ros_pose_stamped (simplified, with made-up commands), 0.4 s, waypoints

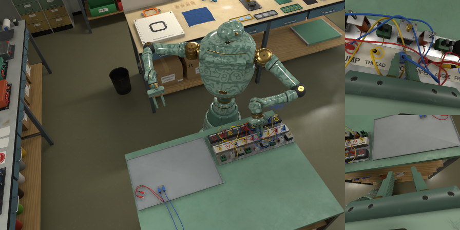R 460 -375 241, 57 41 -71, 58 -81 0, 40. L 441 291 62, 48 28 -83, 51 -86 1, 14. Base. Camera 1621 145 1640, -60 -23 -77, -25 96 -9
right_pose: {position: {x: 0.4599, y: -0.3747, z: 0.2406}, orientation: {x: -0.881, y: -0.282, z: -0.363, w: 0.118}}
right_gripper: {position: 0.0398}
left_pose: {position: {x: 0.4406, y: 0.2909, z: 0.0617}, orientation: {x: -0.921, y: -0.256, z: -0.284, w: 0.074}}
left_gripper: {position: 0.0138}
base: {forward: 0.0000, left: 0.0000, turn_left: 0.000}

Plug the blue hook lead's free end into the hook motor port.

right_pose: {position: {x: 0.4597, y: -0.3748, z: 0.2405}, orientation: {x: -0.880, y: -0.282, z: -0.363, w: 0.118}}
left_pose: {position: {x: 0.4406, y: 0.2900, z: 0.0629}, orientation: {x: -0.921, y: -0.256, z: -0.284, w: 0.074}}
left_gripper: {position: 0.0445}
base: {forward: -0.0001, left: 0.0000, turn_left: 0.000}
